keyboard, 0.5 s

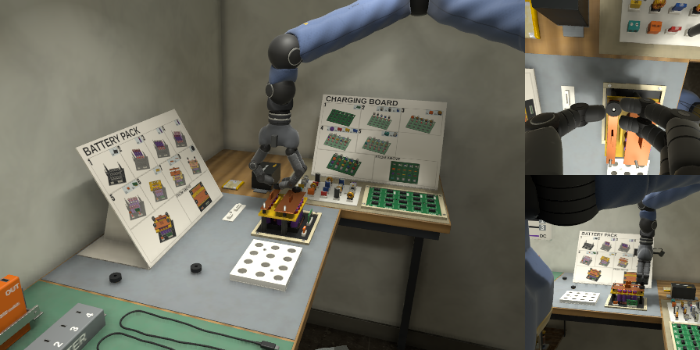R 46 433 1067, -1 100 -3, 95 0 -31, 19, tips 0 -22 158, 15 20 160, -15 21 160. Base. Camera 1320, 0 35 94, 100 -1 0

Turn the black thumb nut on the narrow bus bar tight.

> s2 q53 j2 x1
